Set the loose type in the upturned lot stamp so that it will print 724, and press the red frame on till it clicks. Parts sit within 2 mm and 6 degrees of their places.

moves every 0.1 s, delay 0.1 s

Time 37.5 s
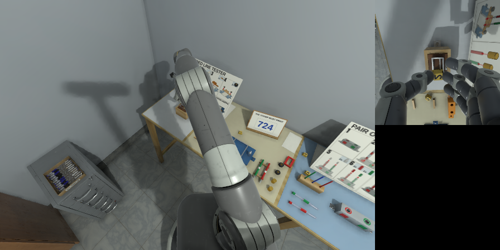C553 R493676439497600502569500572014t500481675i530523678m500519678r470525678e505576344

R500510500498500498500
R499520500496500496500
R499522501
R500517501500499498500
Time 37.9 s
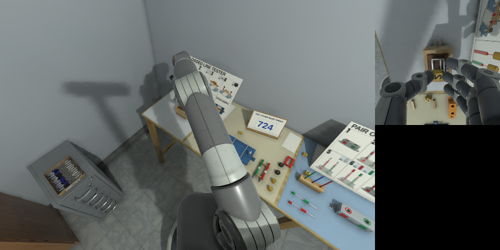C553 R493681439501600498569501572014t500481675i530523678m500519678r470525678e504581346

R501511499
R500508500500500500500
R502506501
hold
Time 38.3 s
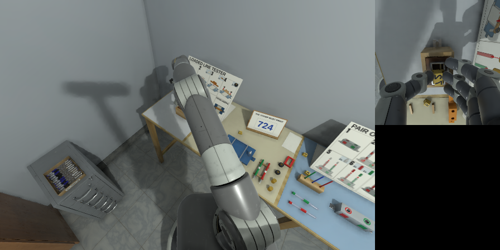C553 R493686439502600498569500573014t500481675i530523678m500519678r470525678e503584348

R502501499i500505501r500504501
R501501499
R501501499r500504501
Ri500504500r500504500
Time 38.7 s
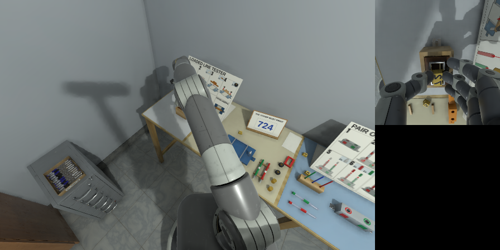C553 R494687439502600498569500573014t500481675i530526678m500519678r470528679e504585348

R501501499i500504500
Ri500504500r500503500
hold
hold
hold
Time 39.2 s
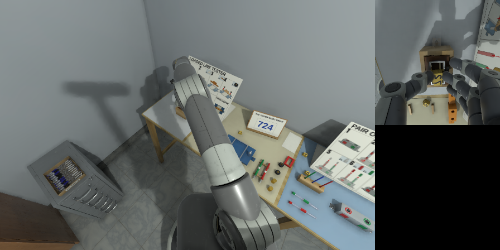C553 R494687439502600499569500573014t500481675i530531679m500519678r470532679e504584348

R500500499t500502499i500502500m500497499r500502500
Rt500501500i500499500m500499500r500499500
R500499500t500498500i500501500m500501500r500501500
Rt500497500i500502500m500503500r500502500
Rt500496500i500503500m500503500r500503500
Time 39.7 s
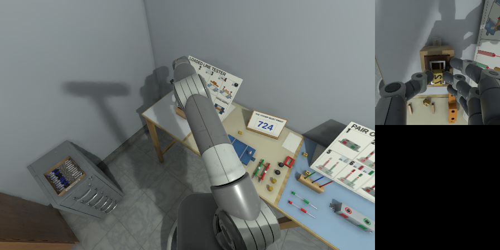C553 R494687439502600498569500573016t500480675i530532679m500520678r470532679e503584347

R500500500i500501500r500501500
Rt500494501i500496500m500506500r500496500
R500499500t500494500i500493499r500493499
R500493500t500495500
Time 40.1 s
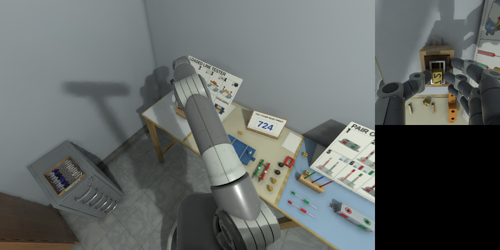C553 R494687439502600498569500573022t500477675i530534679m500522678r470535679e504584347

R501485499t500497500r500496499
R506480496i500498500
R513480492
R527486483500499500500
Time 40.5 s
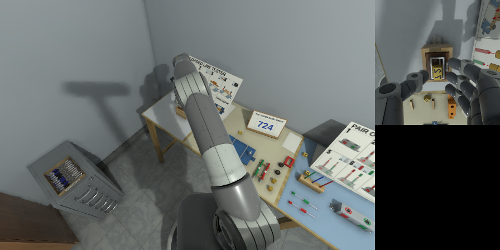C553 R495681438502600499569500573032t500472675i530528678m500527678r470528678e504580346

R539492475500497500500
R546496470500494500500
R549499468499492500500
R550500468499489500500
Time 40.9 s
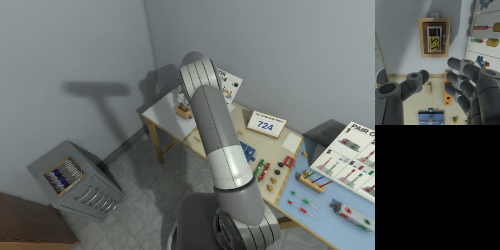C553 R508677430501600499566499575032t500472675i530527678m500527678r470528678e509565339

R550500468500486500500
R550500467499485500500
R550500467499485500500
R550501468499485500500
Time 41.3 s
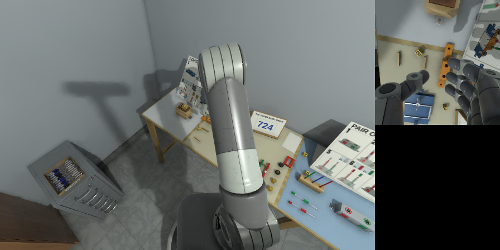C553 R533677413501600500548500588032t500472676i530527678m500527678r470528678e521552333

R550501468500485500500
R550501468500485500500
R549500468499485500500
R550500468499485499500
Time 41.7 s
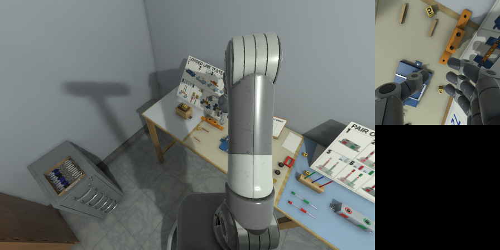C553 R555678399501600500526499597032t500472676i530527678m500527678r470528678e534544326

R550501468500485500500
R549501468500485500500
R550500468499485500500e523494489
R550501468499485500500
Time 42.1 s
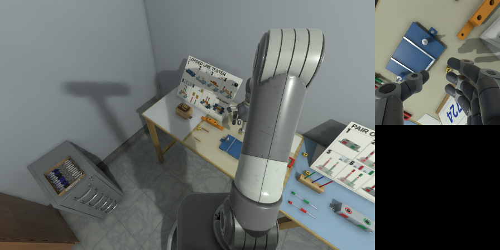C553 R577678385501600501503499600032t500472676i530527678m500527678r470528678e547540320

R550501468500485500500
R550501468500485500500
R550500468499485500500
R549501468499485500500
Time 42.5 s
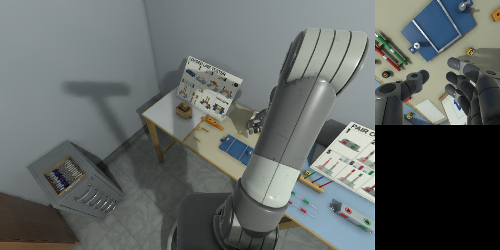C553 R597679372500600501482499598032t500472676i530527678m500527678r470528678e559538315

R549501468500485500500
R550500467500485500500
R550500468500485500500
R550501468500485499500
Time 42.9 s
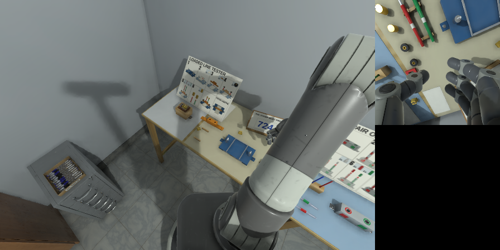C553 R619679357500600500459500591032t500472676i530527678m500527678r470528678e571539308

R550502468500485499500
R550501468500487500500
R548502469499489500500
R544508472500492499500
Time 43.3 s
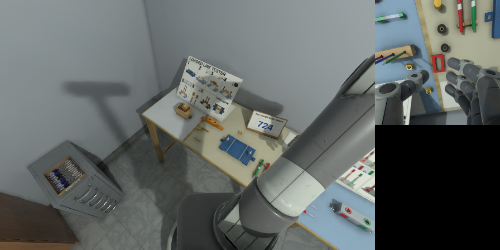C553 R642679343500600500439499579032t500472676i530527678m500527678r470528678e584542302

R537514476500495499500
R525521483
R514525491
R506523497500500499500
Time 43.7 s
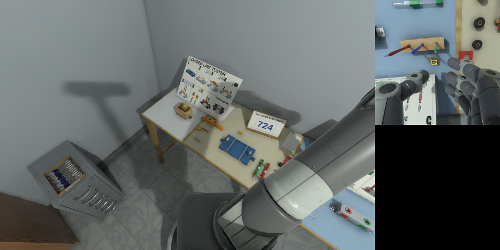C553 R660685331499600500431500572032t500472676i530527678m500527678r470528678e596549299

R501517500
R499509500
hold
hold
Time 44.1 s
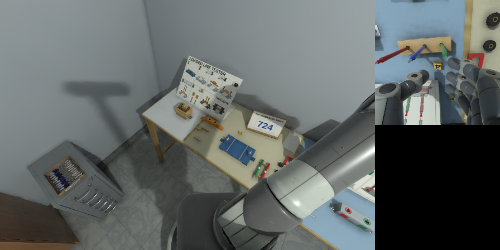C553 R662693330500600500431500572032t500472676i530527678m500527678r470528678e600553300

R499508500500499500500
R499516500
R500518500500499500500
R500516500
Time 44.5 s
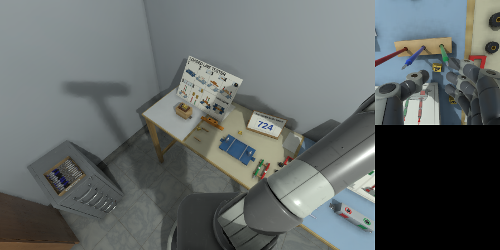C553 R662697330500600500430500571032t500472676i530527678m500527678r470528678e601555301

R499514500500499500500
R500511500
R500507500
R500504500
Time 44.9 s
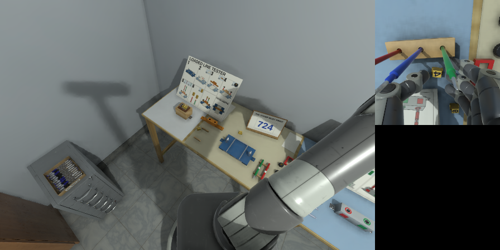C553 R662703330500600500429500571032t500472676i530527678m500527678r470528678e604559302

hold
hold
hold
Rt500503500i500496500m500495500r500496500
Rt500504500i500495500r500490500
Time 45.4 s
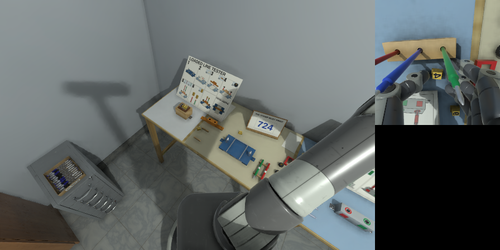C553 R662704330500600500429500571032t500472676i530527678m500527678r470527678e605560302

Rt500504500i500495500m500494500r500495500
Rt500504500i500495500m500494500r500495500
Rt500504500i500495500m500495500r500497500
Rt500504500
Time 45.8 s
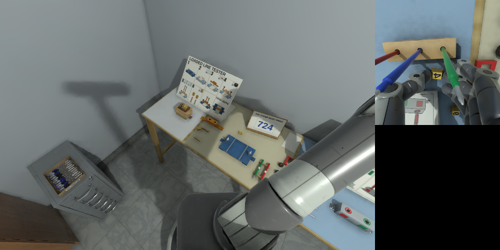C553 R662704330500600500429500571020t500476675i530521678m500520678r470520678e605559302

Rt500501500i500499500r500499500
Rt500503499i500498499m500497499r500498499
Rt500506498i500497499m500495498r500497499
Rr500497499
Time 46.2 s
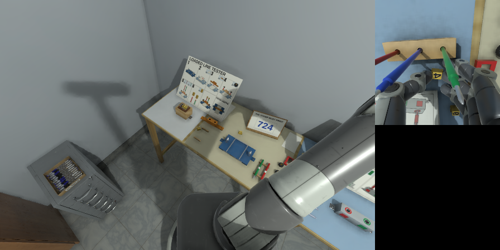C553 R662704330500600500429500571016t500479675i530518678m500518678r470518678e605559302

R500499500t500506498i500497499r500497499
R500496500m500494498
R500492500
R500487500
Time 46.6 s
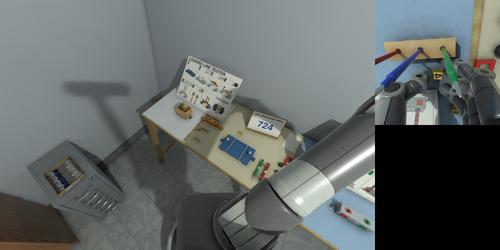C553 R662703330500600500429500571014t500481675i530515677m500518678r470515677e604559302

R500485500
R499490499
hold
R500500500
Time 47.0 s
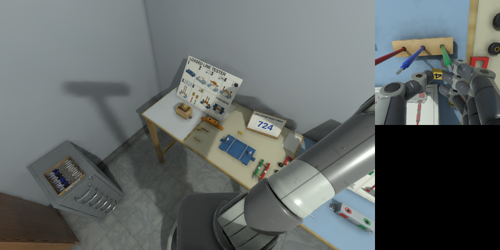C553 R662698330500600500429500570014t500481675i530515677m500518678r470514677e602556301

hold
Rt500504499i500504500r500504500
Ri500504501r500504501
Ri500505501r500505501
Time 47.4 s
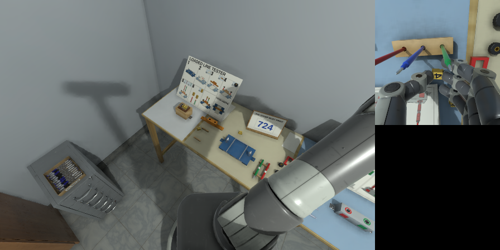C553 R662698330500600500429500571014t500481675i530516677m500518678r470516677e602556301

Ri500505501r500505501
hold
Ri500504501r500504501
Ri500504501r500504501
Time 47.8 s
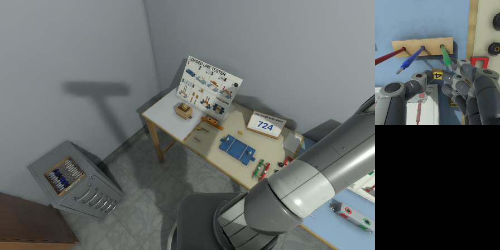C553 R662698330500600500429500571014t500481675i530521678m500518678r470521678e602556301

Ri500504501r500504501
hold
hold
R496490502e492494502
R492479505
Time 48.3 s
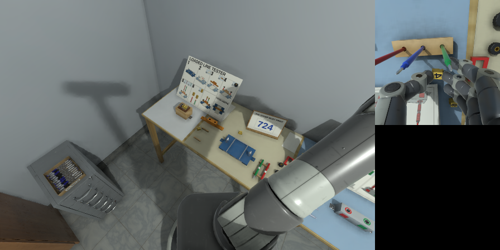C553 R662698330500600500429500571014t500481675i530525679m500518678r470525679e602556301

R485469510
R477464515
R466468522
R456476528500501500500
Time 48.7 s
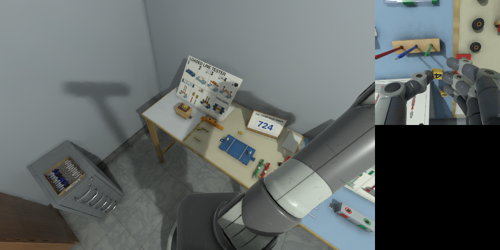C553 R655686334500600500429500571014t500481675i530525679m500518678r470525679e593547301

R451485532500504500500
R449493533500508500500
R449497533500512500500
R449497533500515500500
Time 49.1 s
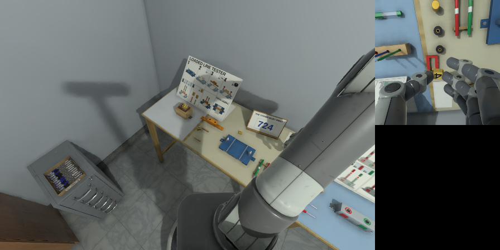C553 R634678348501600500434500575014t500481675i530526679m500518678r470525679e578540304

R448497533500517500500
R448497534501517500500
R449497533501517500500
R449497533500517500500
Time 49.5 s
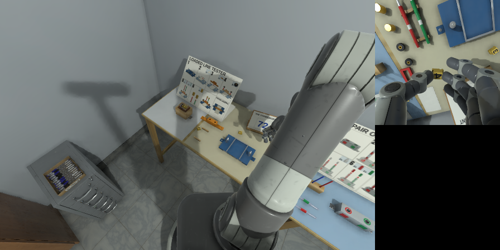C553 R614677361502600500452501588014t500481675i530526679m500518678r470525679e565537309

R449497534500517499500
R448497534501517499500
R448497532501518499500
R449497533500518499500
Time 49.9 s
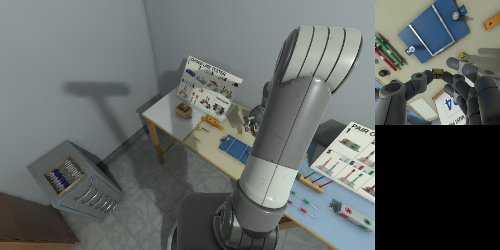C553 R588676377504600500480500598014t500481675i530526679m500518678r470525679e552537315

R449498534500517499500
R448498534500517499500e467510516
R449497533500517499500e466512516
R448497533500517499500
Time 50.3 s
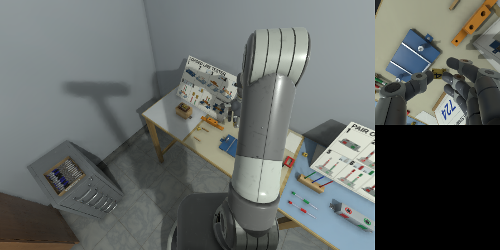C553 R565675392506600499508501600014t500481675i530526679m500518678r470525679e538541322

R449497533500517499500
R449497534500517499500
R449497534500517500500
R449498533500517500500
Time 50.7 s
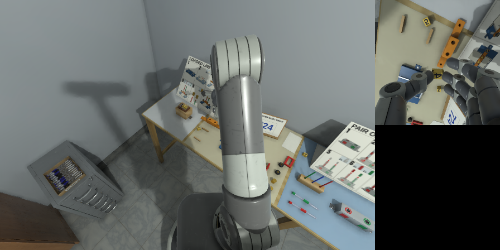C553 R542673407507600497534501594014t500481675i530526679m500518678r470525679e524549329

R449497533500516499500
R449497533501513499500
R449498533501508500500
R450498533500504500500
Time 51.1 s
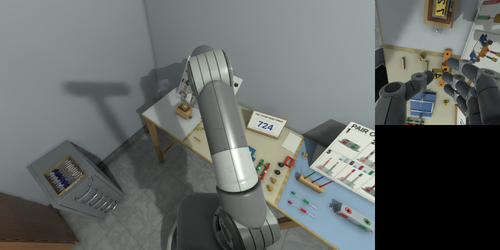C553 R522672420507600494554501584014t500481675i530526679m500518678r470525679e512560337

R454499531
R458501528501500501500
R465504523
R474507518
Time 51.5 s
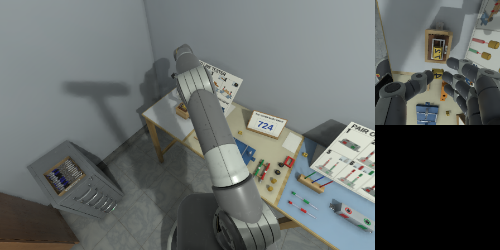C553 R498671436507600494559501581014t500481675i530526679m500518678r470525679e506578345

R485511512
R493513506
R499509502
hold
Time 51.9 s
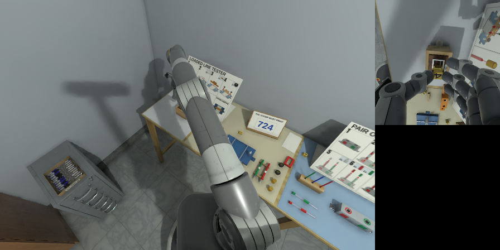C553 R490676441507600494559501581014t500481675i530526679m500518678r470525679e504590350

hold
hold
R500510500499500498500
R499520500498501497500
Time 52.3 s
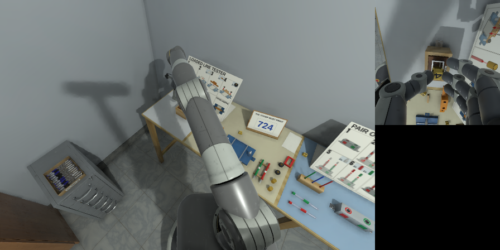C553 R490676442507600495559500581014t500481675i530526679m500518678r470525679e504590350

R500521500498501498500
R501513500
R502507498
R502504498
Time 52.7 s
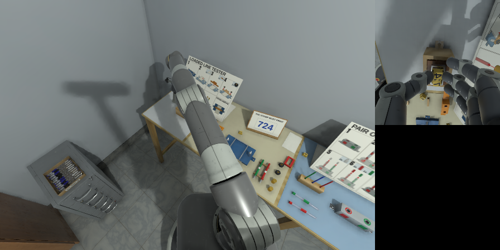C553 R490684441510599492560501580014t500481675i530526679m500518678r470525679e504598352

R501504499
R501503500
R502503501
R502502502
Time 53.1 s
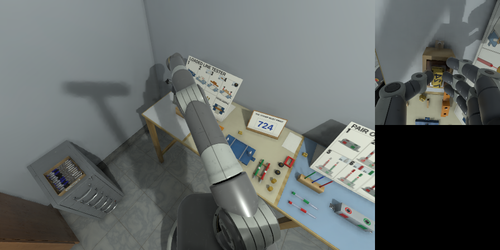C553 R491686441510599492560501580014t500481675i530526679m500518678r470525679e504597352

R501502501
R500501499
hold
hold
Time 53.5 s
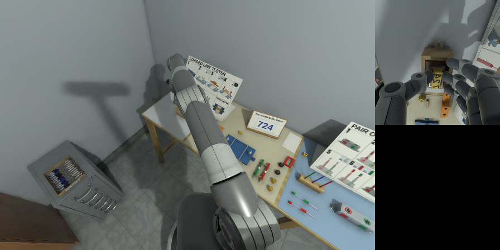C553 R491687441510599492560501580014t500481675i530526679m500518678r470525679e504598352

hold
Rt500502499i500502500m500497499r500502500
R500499499t500499500i500499500m500499500r500499500
Rt500498500i500501500m500501500r500501500
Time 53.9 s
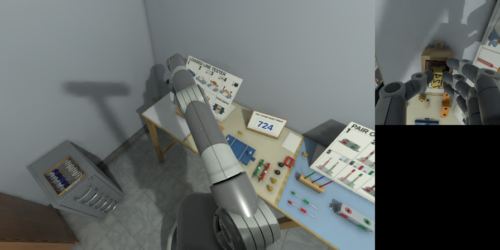C553 R491687441510599492560501580014t500481675i530526679m500518678r470526679e504597352

R500499500t500497500i500503500m500503500r500503500
Rt500496500i500505500m500504500r500505500
Rt500494500m500508500
Rt500494501i500499500m500506500r500499500
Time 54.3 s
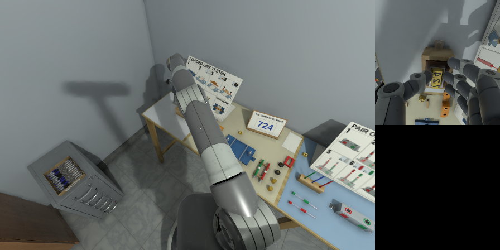C553 R491686441510599492560501580020t500478675i530529679m500521678r470528679e504597352

R500499500
R500493500i500497499r500497499
R502485499t500498500
R507480496
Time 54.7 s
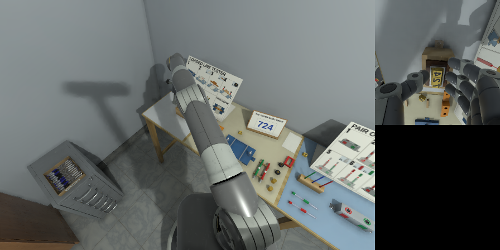C553 R491685441509599492560501580031t500472676i530528679m500527678r470528679e504597352

R515480492
R528485487
R539492481
R547497476
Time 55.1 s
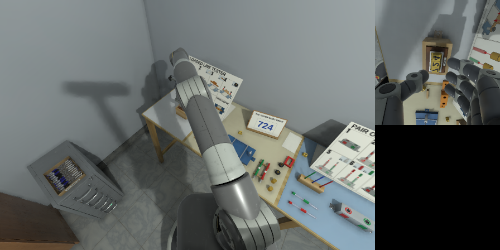C553 R498678438509599492560500580032t500471676i530527678m500527678r470527678e505584348

R552499473
R554500472
R555500472
R554501472
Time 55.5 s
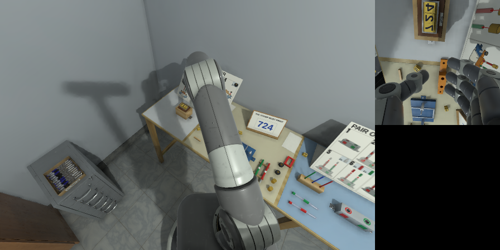C553 R520677426509599493559500580032t500471676i530527678m500527678r470527678e512567342

R555501472e517480490
R555500472
R554500473
R555501473
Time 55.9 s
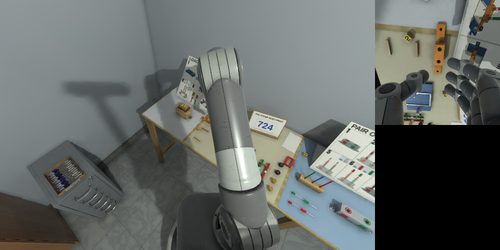C553 R545678414509599493559501580032t500471676i530527678m500527678r470527678e521557337

R554501472
R554501472499501500500
R554501473499503500500
R554500473500512500500
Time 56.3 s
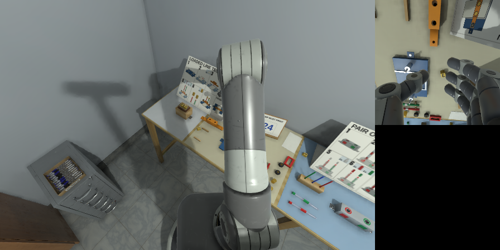C553 R566678403509599492560501580033t500471676i530527678m500527678r470527678e532551333

R555500473500522501500
R555501472500528502500
R554501471501531503500
R553501468501533503500
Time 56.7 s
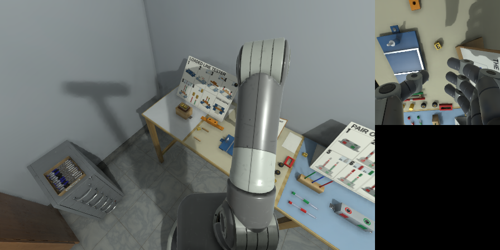C553 R593678389504599490581502559033t500471676i530527678m500527678r470527678e543550332

R552501467501534503500
R551501466502533502500
R550500464503533502500
R548500460503533502500
